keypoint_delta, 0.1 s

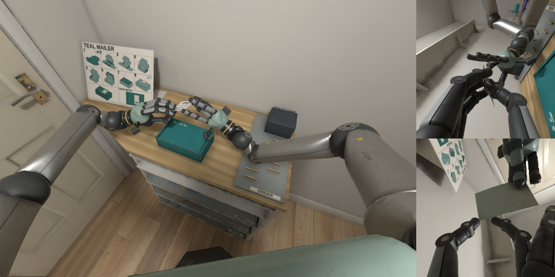R -47 393 518, -76 -42 49, -27 -49 -83, 20, tips 0 -20 145, 23 102 130, 0 18 147, -23 101 131. L -133 394 462, 98 -20 3, 20 98 -2, 0, tips 0 7 145, 23 3 144, 0 -7 147, -23 0 146. Base. Head -8 50. Camera 609, 0 77 64, 100 0 0

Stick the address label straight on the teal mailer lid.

R500500500499498496501502504t500500501i500500500m500500500r500503498 L500500500t500492496i500499500m500507497r500503499 B500500500 E500500
